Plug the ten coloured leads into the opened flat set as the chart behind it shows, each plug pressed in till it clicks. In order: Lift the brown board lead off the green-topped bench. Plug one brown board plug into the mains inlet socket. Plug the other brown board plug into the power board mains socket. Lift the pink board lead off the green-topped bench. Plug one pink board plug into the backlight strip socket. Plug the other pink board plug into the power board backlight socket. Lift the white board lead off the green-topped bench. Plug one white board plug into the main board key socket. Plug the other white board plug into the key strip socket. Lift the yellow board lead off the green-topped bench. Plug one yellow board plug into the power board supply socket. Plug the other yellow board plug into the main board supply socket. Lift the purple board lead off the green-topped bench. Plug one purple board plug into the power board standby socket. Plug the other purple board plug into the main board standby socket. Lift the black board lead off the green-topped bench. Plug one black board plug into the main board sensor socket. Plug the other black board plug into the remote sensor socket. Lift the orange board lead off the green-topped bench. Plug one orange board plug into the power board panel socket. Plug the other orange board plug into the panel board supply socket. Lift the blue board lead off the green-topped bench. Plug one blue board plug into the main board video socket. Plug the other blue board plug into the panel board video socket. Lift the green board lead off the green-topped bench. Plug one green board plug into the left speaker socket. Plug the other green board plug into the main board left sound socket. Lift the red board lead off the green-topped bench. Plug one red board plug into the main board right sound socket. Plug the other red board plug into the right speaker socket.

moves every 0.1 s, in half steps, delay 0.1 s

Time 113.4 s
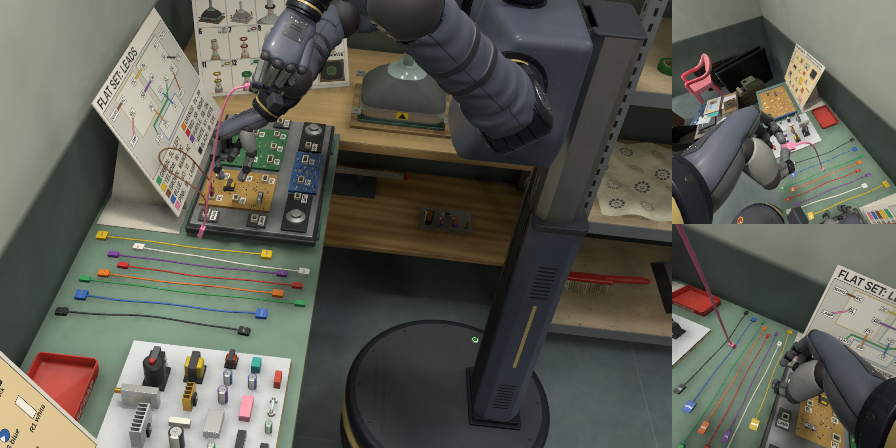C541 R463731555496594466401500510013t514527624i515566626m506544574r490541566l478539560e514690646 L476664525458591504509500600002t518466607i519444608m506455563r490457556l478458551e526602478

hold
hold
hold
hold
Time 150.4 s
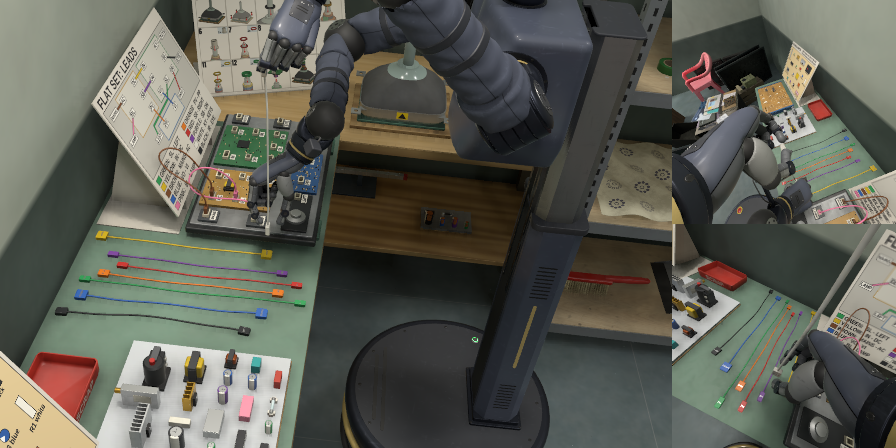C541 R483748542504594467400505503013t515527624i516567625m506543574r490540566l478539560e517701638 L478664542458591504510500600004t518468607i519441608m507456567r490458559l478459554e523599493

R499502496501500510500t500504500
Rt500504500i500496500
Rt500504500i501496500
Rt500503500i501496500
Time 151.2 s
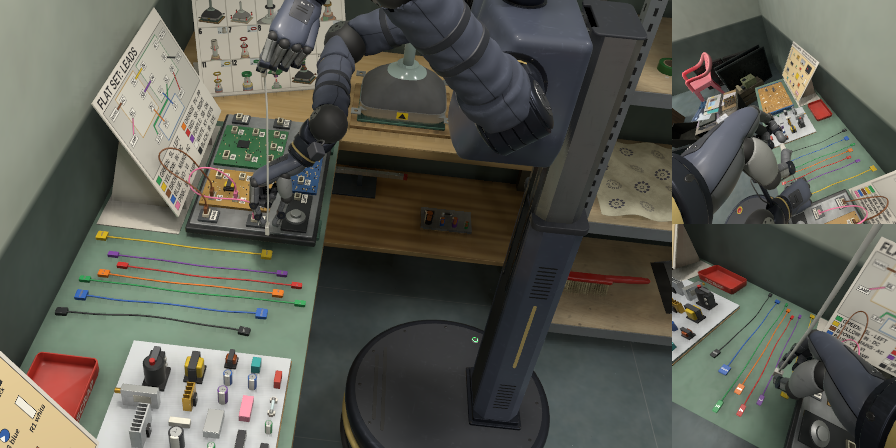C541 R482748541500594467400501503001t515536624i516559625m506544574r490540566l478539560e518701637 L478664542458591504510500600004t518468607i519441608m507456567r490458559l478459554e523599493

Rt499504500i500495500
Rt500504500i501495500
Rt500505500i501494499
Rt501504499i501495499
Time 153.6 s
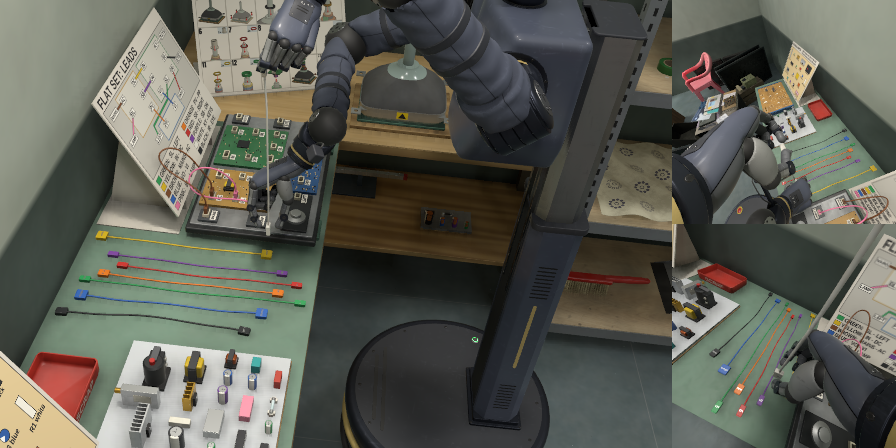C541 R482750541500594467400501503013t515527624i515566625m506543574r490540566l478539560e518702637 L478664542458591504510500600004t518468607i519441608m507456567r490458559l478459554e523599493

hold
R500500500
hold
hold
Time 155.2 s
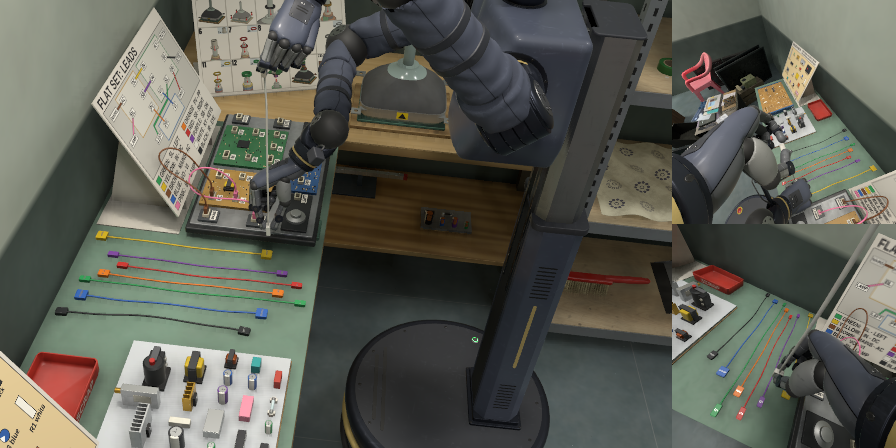C541 R482750542498594467400500506000t515536624i516555625m506544573r490540565l478539559e519703638 L478665542458591505511500599004t517468607i519441608m507456567r490458559l478459554e523599493

R502458550m500500497r500500497l501501497e497470548 L498536515506526497500
R503446570m500500497r500500497l501501497e503466567 L495548521507536496500
R504448588m500500497e515466586 L493558525510544493500
R501460603m500500497r500500497l500500498e529466595 L493562528510548493500
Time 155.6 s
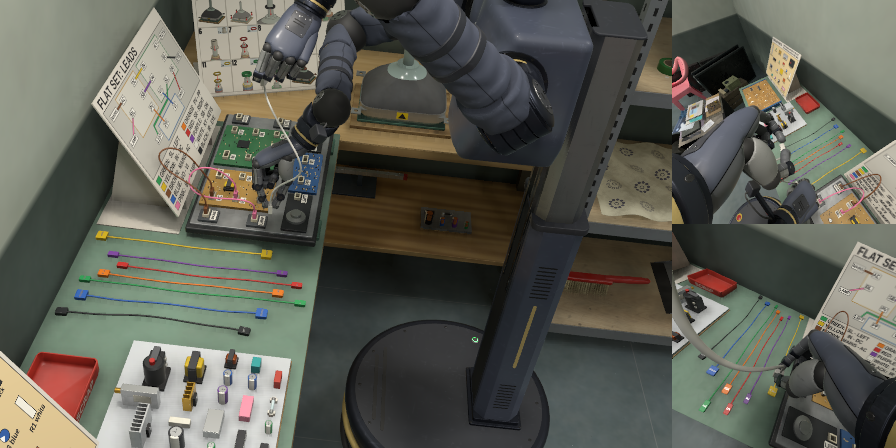C541 R482740554497594466400499506000t515537624i516555625m506544569r490540561l479540555e520696652 L477673546463591518533495594004t517468607i519441608m507456567r490458559l478459554e519604488

R499476613501502499500e543468601 L491566529510550493500t500496497m500500499l501500499
R498486617m500500497r500501497l500500498e554466602 L490568533510550493500i501505498m500499498r500500499
R496494619501502501500e565466600 L486572542510550493500t501495497r500499498l500499498
R495496620501502501500m500500497l500501498e573464593 L482578551510550493500i501506497m500499498r500499498
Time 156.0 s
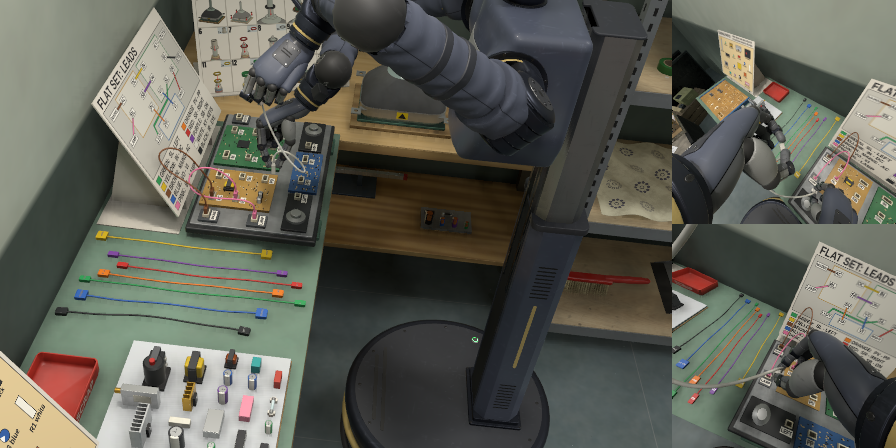C541 R482735579497594467400499507000t515537624i516555625m507544566r490541558l479540553e531689674 L476688554478591536564486575004t517467607i519441608m507455565r490458559l479459553e513614482

R491498621e576458585 L477582561510548493500t501494497i501507496m500500498r500499498l500499498
R485500621i502489496m500501498r499501499l500501499 L474586567510548493500
R477502618500502500500 L472584571512546495500
R470504616 L470580575510542496500m500500499r500500499
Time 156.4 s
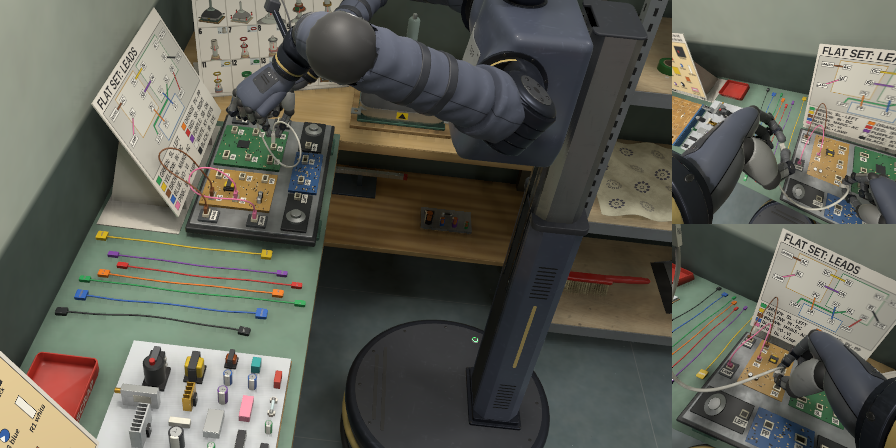C541 R480735605496595468400499508000t515537624i517555625m507544563r490541557l478541551e548680690 L471706568499588547586477546004t518467607i519441608m507455563r490457557l478458551e504628485

R467506616r500502499l500501499 L469572582507534496500e464556556
R463508614 L467564589506526497500e468552572
R458514612 L465556596504518499500e470564575
R455522605 L462550598504512499500e475578577
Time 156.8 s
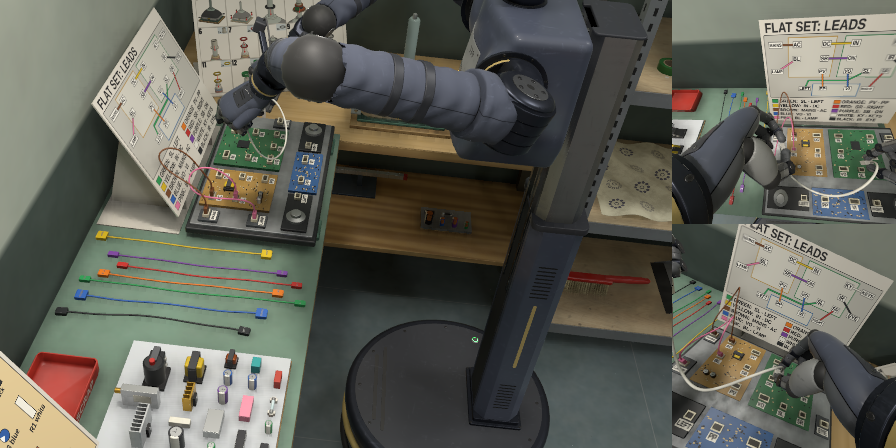C541 R472737630496595468400499509000t515537624i517555626m507545563r490543556l478542550e558674697 L465721586513586549593473523004t518467607i519441608m507455563r490457556l478458551e497641499

R448538589 L461548600504510499500
R444556572 L462544596504508499500
R445576555 L469534579503506500500
R451586538e453530472 L477524558501504501500
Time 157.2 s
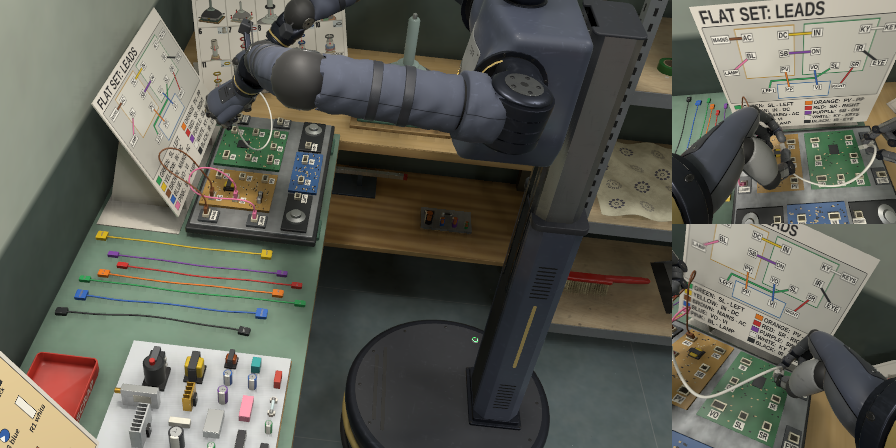C541 R460746649496594467400499509000t515537624i517555626m507545563r490543556l478542550e554677694 L458731607519584550594471514004t518467607i519441608m507455563r490457556l478458551e495655516

R472578517 L485514535501502501500
R491558502 L493506517
R503536497 L500500506t500495498i501506497
R501516499 L501500501t500497498i500504498
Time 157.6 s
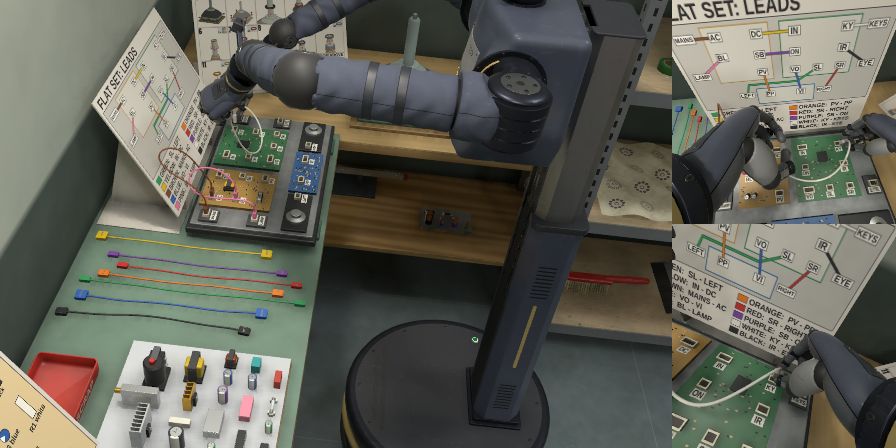C541 R455762652496595468400499509000t515537624i517555626m507545563r490543556l478542550e549682690 L455734614519584550595471512004t518467607i519441608m507455563r490457556l478458551e496658522

Lt500498498m500500502r500500501l500501501
Lm500500503r500501502l501501502
Lr500501503
Lm500501502l501501502
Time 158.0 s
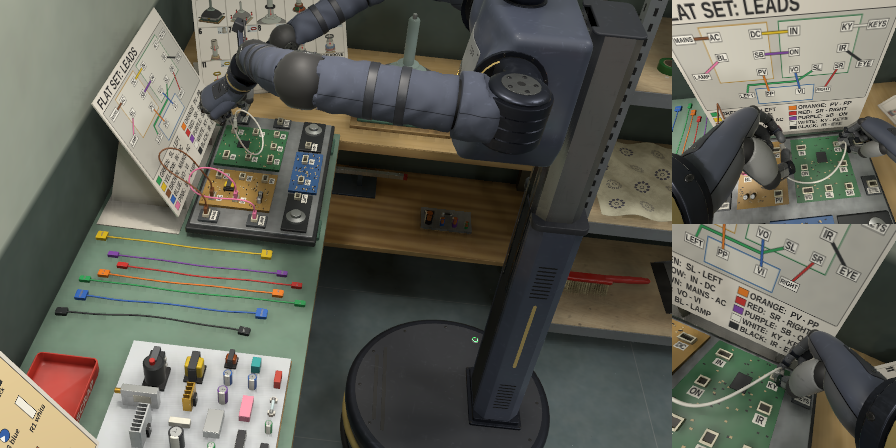C541 R455763652496595468400499509000t515537624i517555626m507545563r490543556l478542550e549682690 L455734614519584550595471513004t518467607i518441608m507455565r490458558l478459552e496658522

hold
hold
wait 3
R501504501499510501500
R500510503497518503500
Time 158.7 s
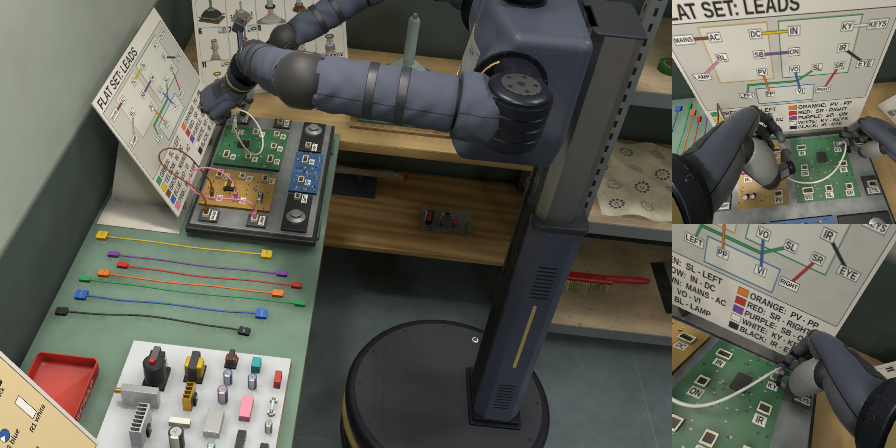C541 R455763652495595468400498510000t515537624i517555626m507545563r490543556l478542550e549683690 L455734614519584550595471513004t518467607i518441608m507456566r490458559l479460554e496658522

R499512501499512501500
R499510499
R500508500
R501508501
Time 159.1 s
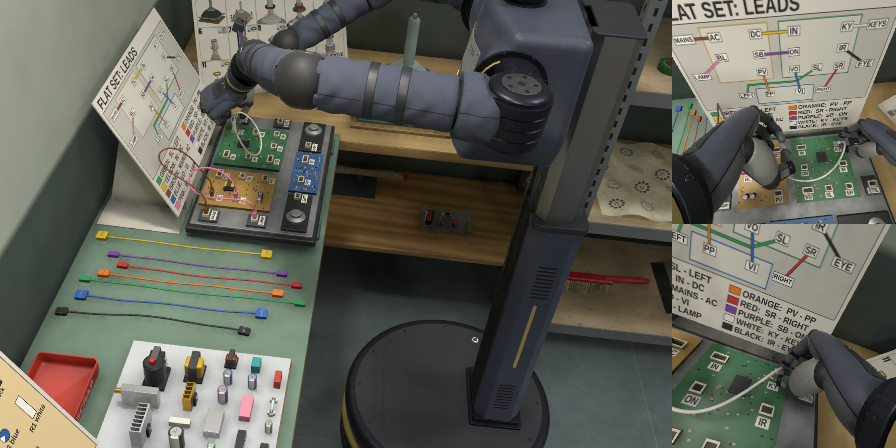C541 R455765653492594467401498517000t515537624i517555625m507545563r490543556l478542550e550685690 L455734614519584550595471513004t518467607i518441608m507456566r490458559l479460554e496658522

R500510500
hold
R501508501 Lt499499499m500500501
R501508501
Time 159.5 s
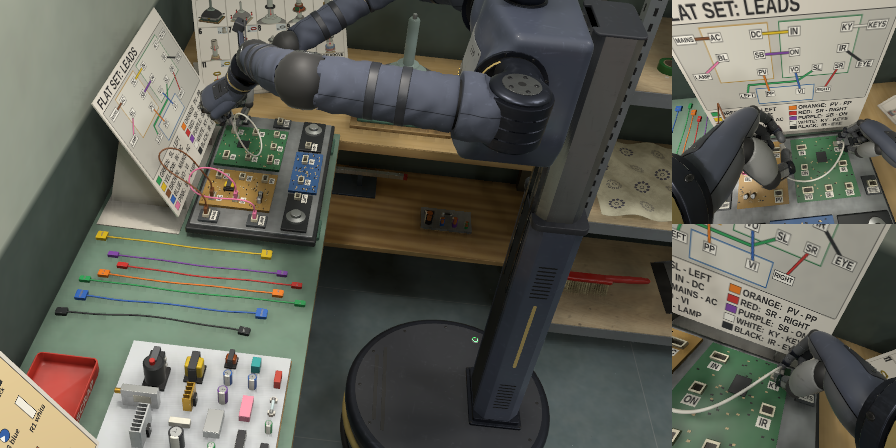C541 R455766652492594467401497517000t515537624i517554625m507545563r490543556l478542550e550685690 L455734614519584550595471513004t518467607i518441608m507456566r490458559l479460554e496658522

hold
hold
hold
R501512501t502517494i502483493r500500501l500500501
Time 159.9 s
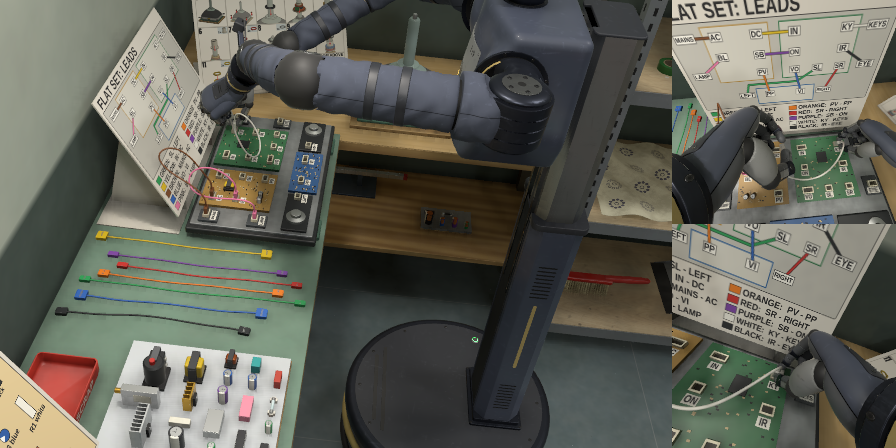C541 R455766653492594467401497517000t515537624i517554625m507545563r490543556l478542550e550685690 L455734614519584550595471513004t518468607i518441608m507456567r490458559l479460554e496658522

R501514501t502520492i503480491
R501518501
R503520500i504480491r500500499
R503522500501500499500t502520492
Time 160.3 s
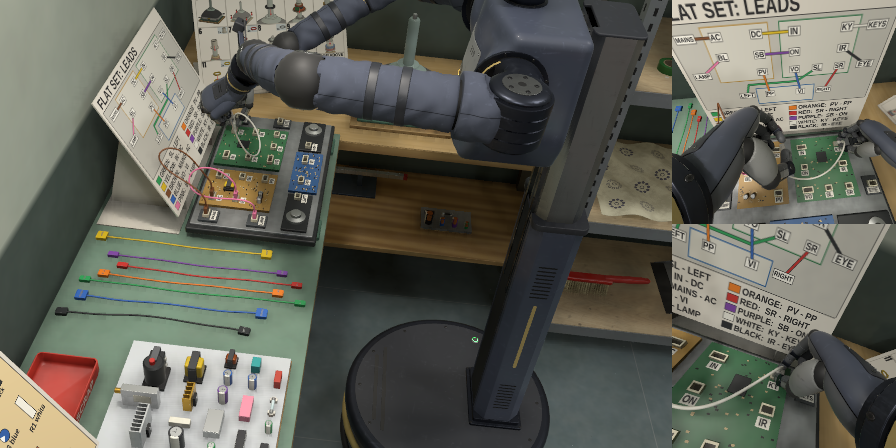C541 R455766653492594467402497517000t515537624i516554625m507545563r490543556l478542551e550686689 L456734614519584550595471513004t518468607i518441608m507456567r490458559l479460554e496658522

R501520501
R501512501
R501506501
R501506501
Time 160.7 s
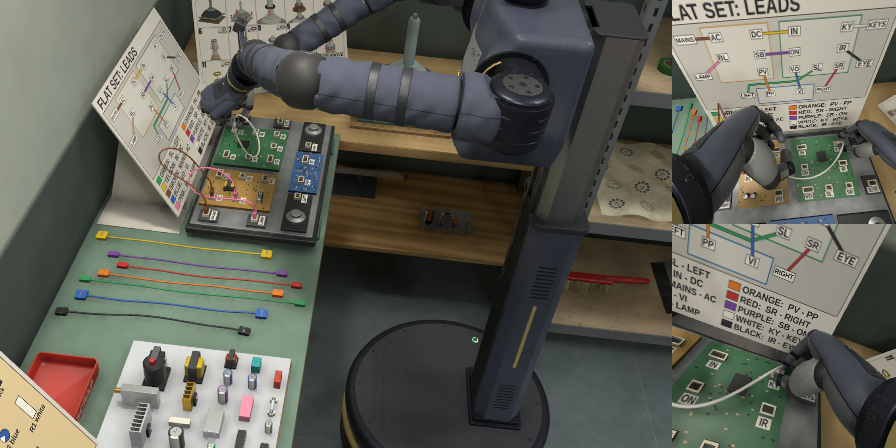C541 R455767653492594467402497517000t515537624i516554625m507545563r490543556l478542551e550686689 L456734614519584551595471513004t518468607i518441608m507456567r490458559l479460554e496658522

hold
hold
L509498492496498501500
L524498484491494502500
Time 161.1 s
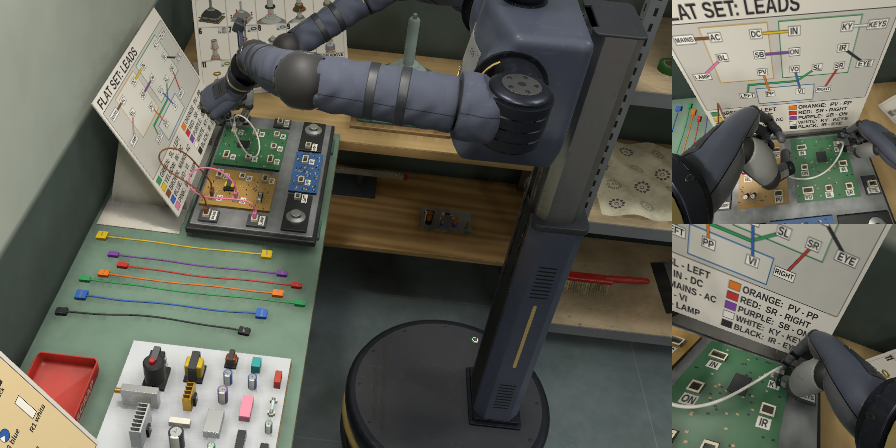C541 R455767653492594467401497517000t515537624i516554625m507545563r490543556l478542551e550686689 L456734614519584550595471513004t518468607i518441608m507456567r490458559l479460554e496657521

L541496474486490502500
L556496463481488503500
L566498454476484506500t499498499i501505497e502472496
L572500452473482506500m500499499e501484499
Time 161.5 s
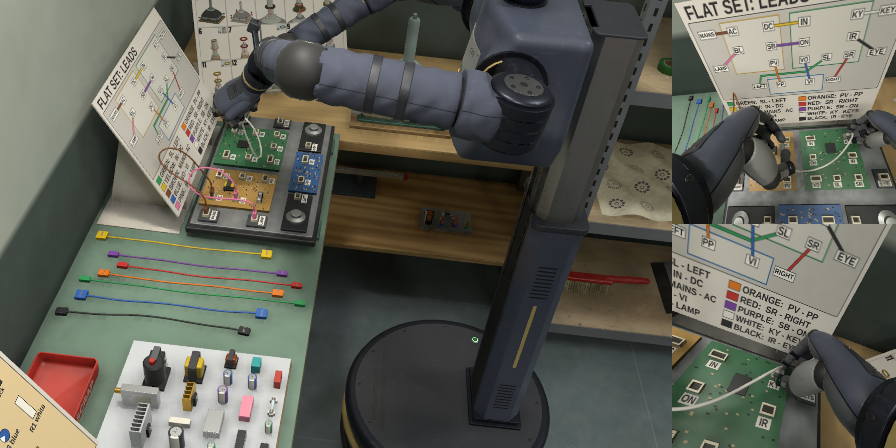C541 R455767653492594467401497517000t515537624i516554625m507545563r490543556l478542551e550686689 L465733606512590541594476524004t518468607i518441608m507456567r490458559l479460554e496650520

L575508452473482506500t499497498i501506497m500499498r500499499l500499499e502492509
L573518453474482504500t500495497i501506497m500499497r500499498l500499498e501512513
L573528453474484504500e498536510
L569532454474484504500t500494496i501507496m500500498r499499498e498558510
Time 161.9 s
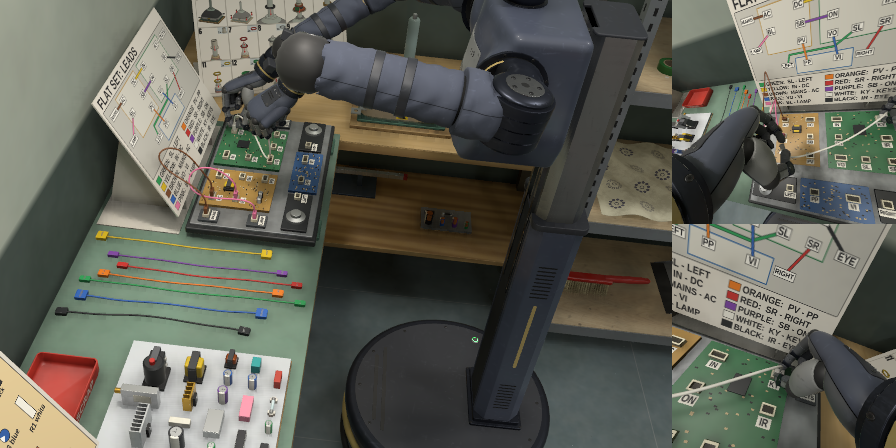C541 R455767653492594467401497517000t515537624i516554625m507545563r490543556l478542551e550686689 L481736595503597525591487540004t517468607i518441608m507455565r490457558l479459552e496653521

Re500498500 L556528463479486503500l500499499e500562508
L541522474484490503500e501552507
L526516484489494502500t500495497i501506497r500500499e503540506
L516510491t500498498i501504498e501530499
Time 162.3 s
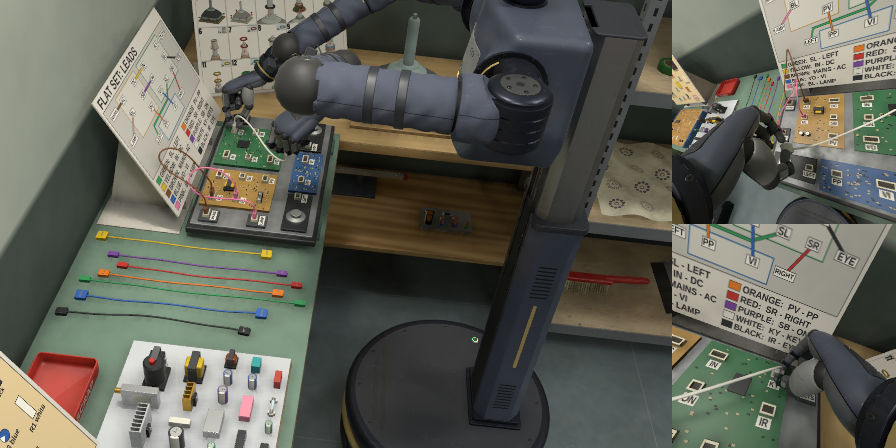C541 R455767653492594467401497517000t515537624i516554625m507545563r490543556l478542551e550686689 L492741587499599511587496549004t517468607i518441608m507455563r489457556l478458551e496664523

L506504497497498500500m500500501r500501501l501501501
Lm500500502r500501502l501501502
Lm500501503r500501502
R501506501
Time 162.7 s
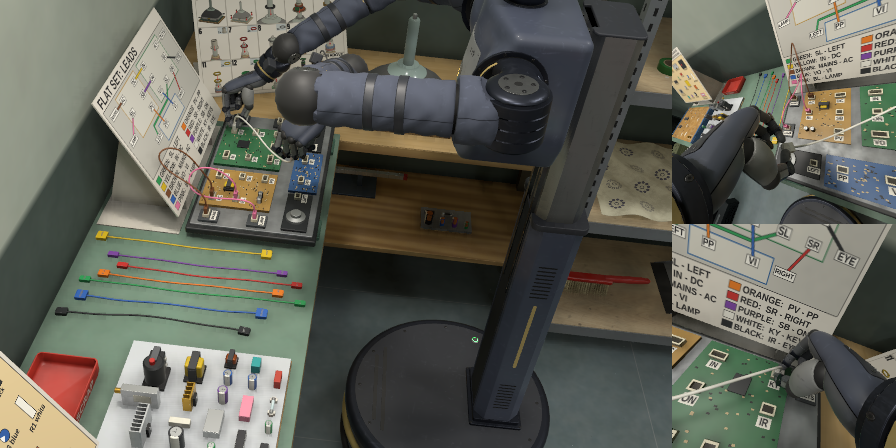C541 R455767653492594467401497517000t515537624i516554625m507545563r490543556l478542551e549686689 L493742586498600509586497550004t517468607i519441608m507455565r490458558l479459553e496666523

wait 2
Rt502518493i503483492m500500501r500500501 L500500500
Rt501506498i501495497m500498503r500499502l501498502
Rt500493500i499509500m500500506r500498505l501497506
Rt500488501i499514501m500499506r500498508l501498507
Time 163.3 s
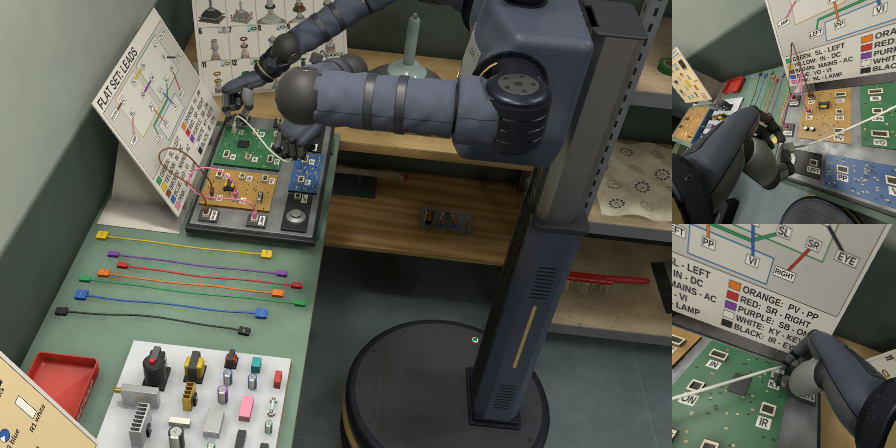C541 R455767653492594467401497517000t515537624i516555625m507544565r490542557l478541553e550686689 L493742586498600509586497550004t517468607i519441608m507456566r490458558l479459553e496666523

Rt500487501i499514501
Rt500493500i499507500m500500502r500499505
Rt500498500m500500502r500500502l500500501
Rm500500502r500500501
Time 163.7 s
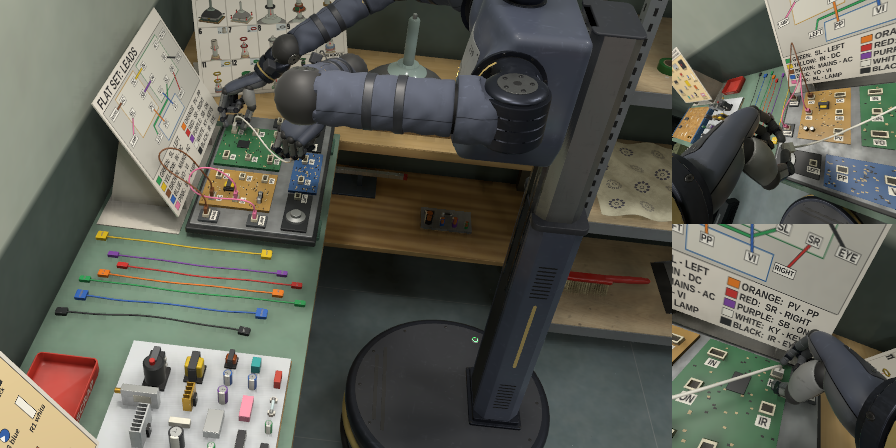C541 R455768653492594468401498517017t515525624i515569625m507544570r490540565l479539559e550686689 L493742586498600509586497550004t517468607i519441608m507456566r490458558l479459553e496666523

R500492503m500500502
R501482510m499500502
R506468516495502494500i500499500m499500502
R513456521488506484500
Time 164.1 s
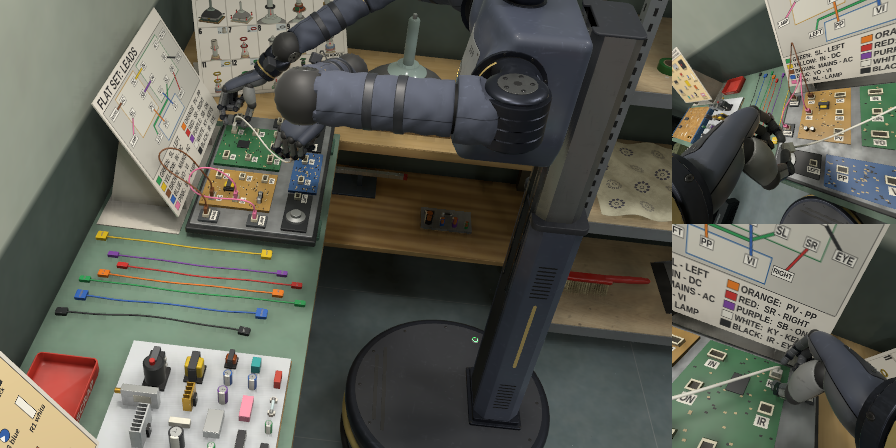C541 R455765654493594467401498517017t515525624i515569625m506543573r490540566l478539559e550683691 L493742586498600509586497550004t517468607i519441608m507456566r490458558l479459553e496666523

R520450522480508469500
R529446520471510456500 Lt501498498i500503499m500500501r500500501l500501501
R535444515465512448500
R536444513460512447500
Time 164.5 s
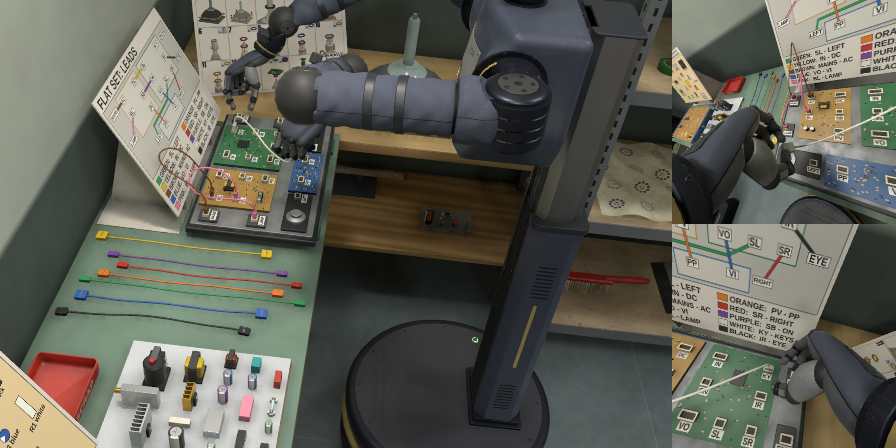C541 R461754658513586451406526522016t515525624i515569625m506543574r490540566l478539559e551676693 L493742586498600509586497550004t518468607i518441608m507456567r490458559l478459554e496666523

R541450501460512447500
R545458481463512447500
R552472456463512447500
R561486427463512447500e493502495
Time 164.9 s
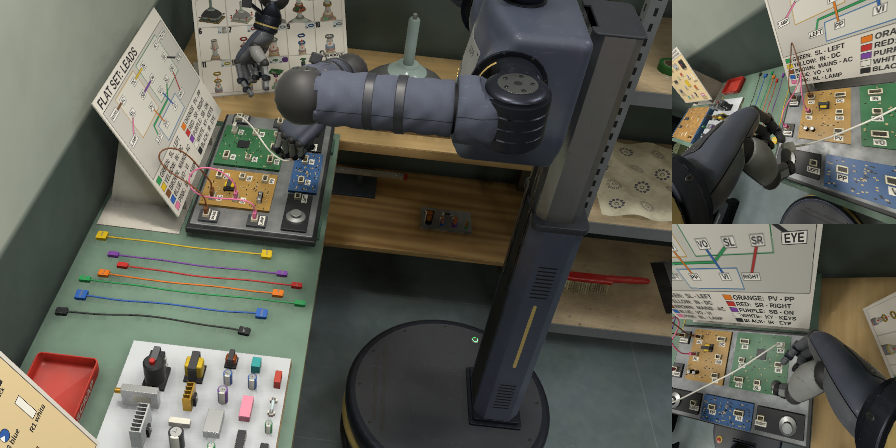C541 R471743655535559428426565517016t515525624i515569625m506543574r490540566l478539559e549676692 L493742586498600509586497550004t518467607i518441608m507456567r490458559l478460554e496666523

R568494405465510448500
R570498395466510450500
R571504391466512450500
R573504389465512448500
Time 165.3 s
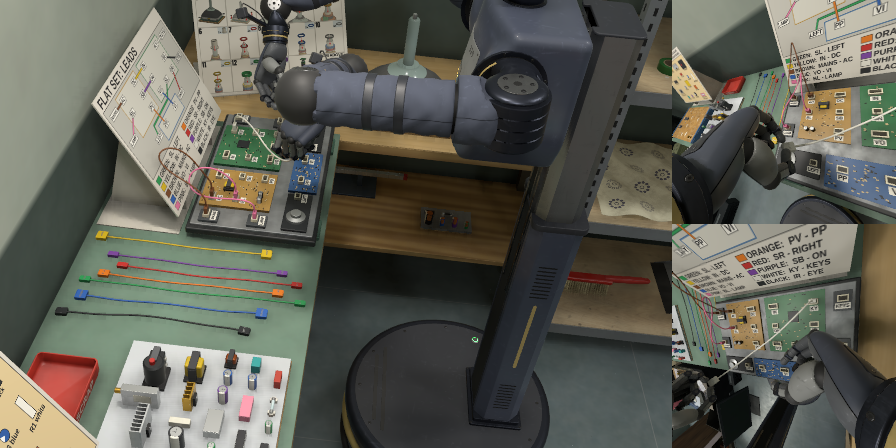C541 R486740634544522413457590501016t515525624i515569625m506543574r490540566l478539559e550679692 L493742586498600509586497550004t518467607i518441608m507456567r490458559l478460554e496666523

R570506392465512448500
R564512394465512448500e497540484
R548520403465512448500e487550474
R524526416465512448500e491576460
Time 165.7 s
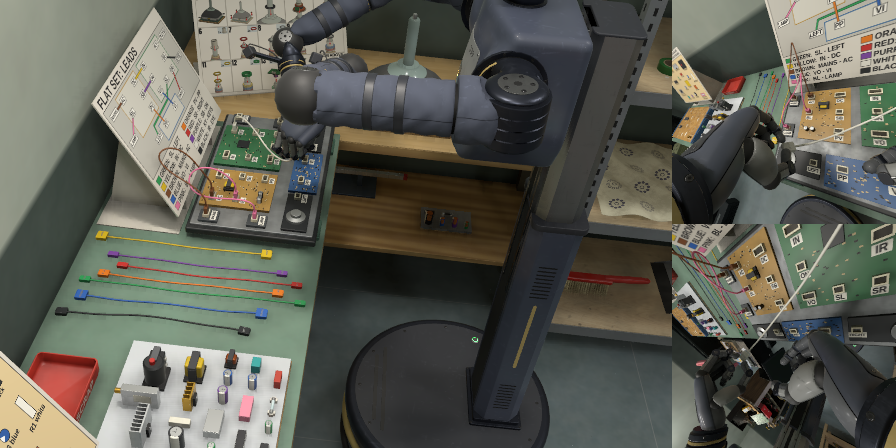C541 R500740611537482409492597478016t515525624i515569625m506543574r490540566l478539559e549688688 L493742586498600509586497550004t518467607i518441608m507456567r490458559l478460554e496666523

R501530429466512450500e494594446
R485532435467512451500e495596435
R473522443476508465500e491576436
R466506453488504484500e486548448
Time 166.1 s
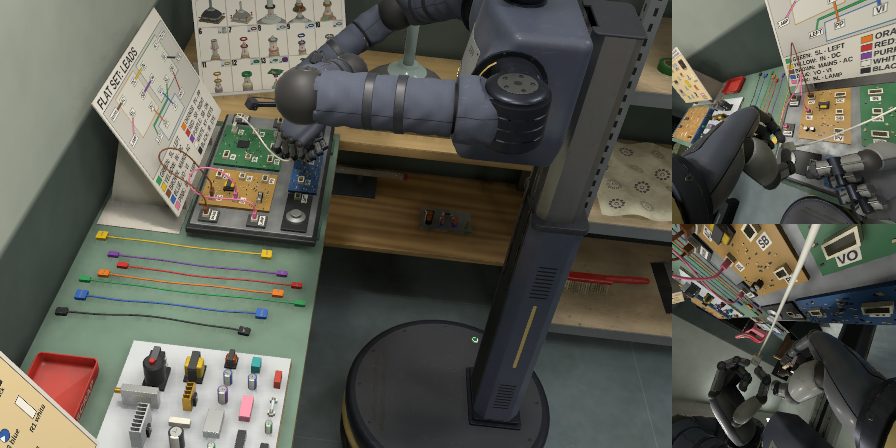C541 R499745596516450415524586454016t515525624i515569625m506543574r490540566l478539559e548707675 L493742586498600509586497550004t518467607i518441608m507456567r490458559l478460554e496666523

R468496467e485526465
R480496483e491514481
R490500495e498508491
Lt499498499i501504498
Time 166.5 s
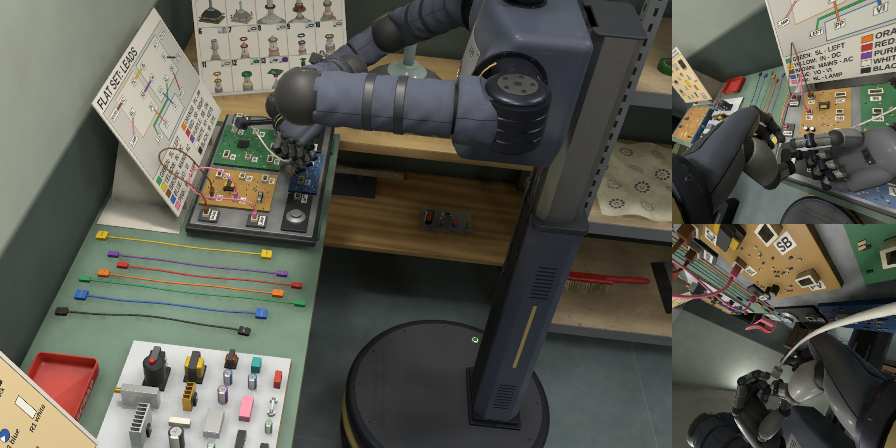C541 R493745590514447416526583452016t515525624i515569625m506543574r490540566l478539559e546711670 L493742586498600509586497550004t518467607i518441608m507456567r490458559l478460554e496666523

hold
R501500499
hold
hold
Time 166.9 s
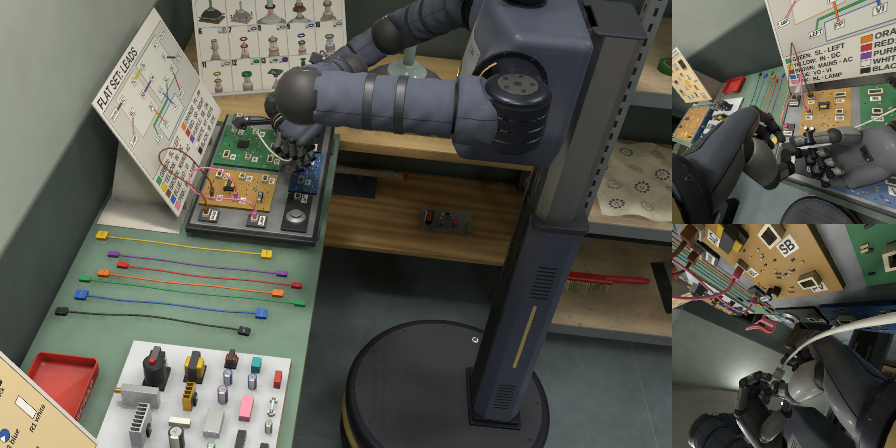C541 R492745590514447416526584452016t515525624i515569625m506543574r490540566l478539559e546711670 L493742586498600509586497550004t518468607i518441608m507456567r490458559l478460554e496666523

R500498503499500499500t500505500i500495500
R498496504
R497498503t500505500i500495500e503504497
Rt500504500i500495500e503504497
